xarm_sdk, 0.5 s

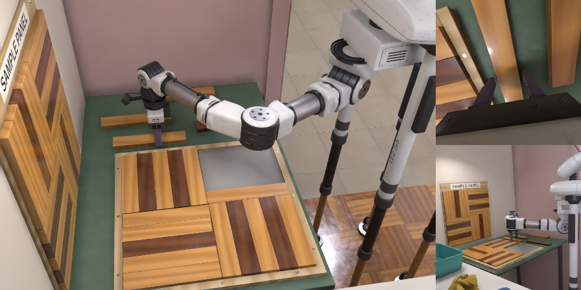R 785 -139 25, 0 0 -100, -13 -99 0, 57. Base. Camera 904 984 977, -20 -72 -67, -96 27 0
arm.set_servo_cartesian([784.8, -138.6, 25.5, 179.7, -0.1, -7.6])
arm.set_gripper_position(444)
base.move(0.0, 0.0, 0.0)

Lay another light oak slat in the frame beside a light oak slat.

arm.set_servo_cartesian([784.5, -137.9, 23.3, 179.8, -0.1, -7.6])
arm.set_gripper_position(274)
base.move(-0.1, 0.0, 0.0)
